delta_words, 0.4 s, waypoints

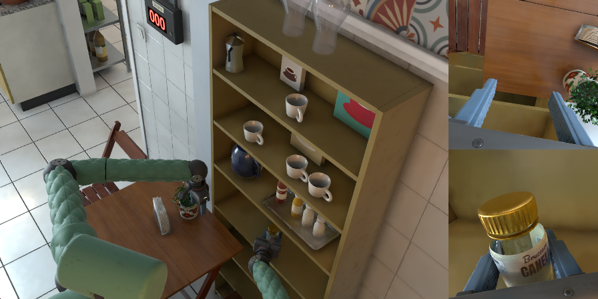R 228 1675 1279, 37 17 91, 93 0 -37, 51. L -99 1502 1285, 0 100 0, -56 0 83, 66. Camera 2543, 0 68 74, 100 -1 0

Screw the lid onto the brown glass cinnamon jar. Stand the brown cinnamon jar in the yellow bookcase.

R down 9 close 10 L right 0
